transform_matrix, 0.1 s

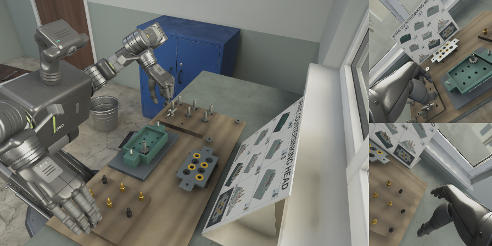R 550 -354 165, 0 0 -100, 100 -1 0, 96, tips 15 -12 123, 21 106 124, 4 106 125, -13 107 122, -28 104 102. L 499 116 152, 4 -1 -100, -99 11 -4, 15, tips 15 -24 124, 15 -63 125, 6 -43 73, -10 -40 65, -21 -39 59. Base. Camera 875 -550 633, -31 74 -60, 91 42 5
right matrix: 0.007 1.000 0.001 0.550 1.000 -0.007 0.002 -0.354 0.002 0.001 -1.000 0.165; gripper: 0.096; thumb: 0.015 -0.012 0.123; index: 0.021 0.106 0.124; middle: 0.004 0.106 0.125; ring: -0.013 0.107 0.122; little: -0.028 0.104 0.102
left matrix: -0.110 -0.993 0.039 0.499 -0.994 0.109 -0.010 0.116 0.006 -0.040 -0.999 0.152; gripper: 0.015; thumb: 0.015 -0.024 0.124; index: 0.015 -0.063 0.125; middle: 0.006 -0.043 0.073; ring: -0.010 -0.040 0.065; little: -0.021 -0.039 0.059
base: 0.000 0.000 0.000

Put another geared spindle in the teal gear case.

right matrix: 0.007 1.000 0.001 0.550 1.000 -0.007 0.000 -0.353 0.000 0.001 -1.000 0.166
left matrix: -0.127 -0.991 0.047 0.495 -0.992 0.127 -0.012 0.145 0.006 -0.048 -0.999 0.151; gripper: 0.010; thumb: 0.015 -0.029 0.124; index: 0.015 -0.064 0.126; middle: 0.007 -0.043 0.074; ring: -0.010 -0.040 0.066
